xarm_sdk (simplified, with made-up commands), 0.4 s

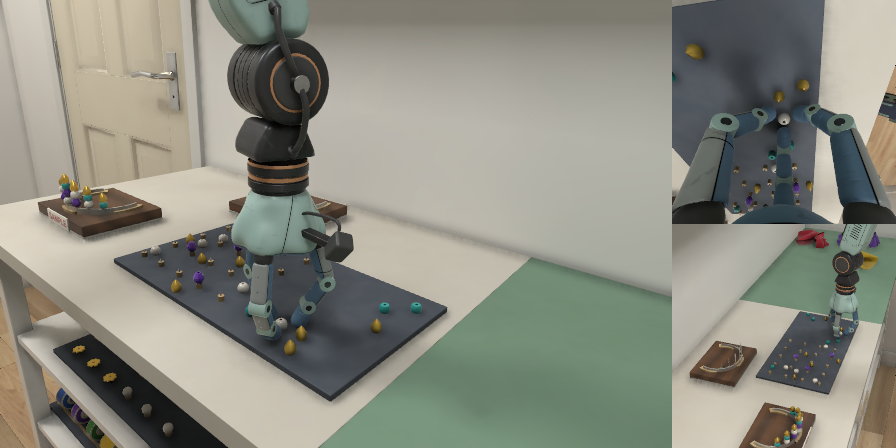R 368 -83 23, 1 0 -100, -80 60 -1, 22, tips 0 -19 147, 17 10 147, -16 10 146. Base. Camera 57 -414 303, 72 60 -35, 65 -76 4
arm.set_servo_cartesian([368.4, -82.9, 23.0, -179.6, 0.2, -126.5])
arm.set_gripper_position(134)
arm.move_thumb(0.0, -19.5, 146.9)
arm.move_index(16.6, 9.7, 146.5)
arm.move_middle(-16.5, 9.5, 146.3)
base.move(0.0, 0.0, 0.0)

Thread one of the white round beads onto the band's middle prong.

arm.set_servo_cartesian([368.6, -83.0, 20.6, -179.5, 0.2, -126.6])
arm.set_gripper_position(79)
arm.move_thumb(0.0, -14.2, 146.6)
arm.move_index(12.5, 7.9, 146.3)
arm.move_middle(-12.4, 7.5, 146.3)
base.move(-0.1, 0.2, 0.0)
